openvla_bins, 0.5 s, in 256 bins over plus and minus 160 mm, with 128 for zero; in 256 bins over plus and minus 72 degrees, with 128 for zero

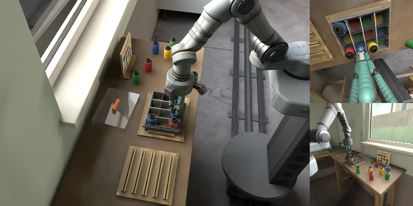R 86 27 1214, -3 63 77, -33 -74 59, 17. Base. Camera 1046, 1 -63 -77

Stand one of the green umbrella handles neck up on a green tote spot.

128 129 129 128 128 128 64 128 128 128
